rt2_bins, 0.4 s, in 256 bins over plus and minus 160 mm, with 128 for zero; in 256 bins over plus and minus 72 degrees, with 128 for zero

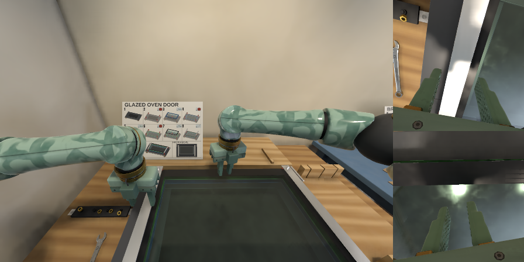R 544 -103 163, 0 0 -100, 22 -98 0, 24. L 431 161 159, 0 0 -100, 1 -100 0, 47. Base. Head 0 30. Camera 197 0 535, 87 0 -50, 0 -100 0

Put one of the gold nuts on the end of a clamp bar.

0 128 128 128 128 128 128 198 128 128 128 128 128 128 145 129 129 130 128 128
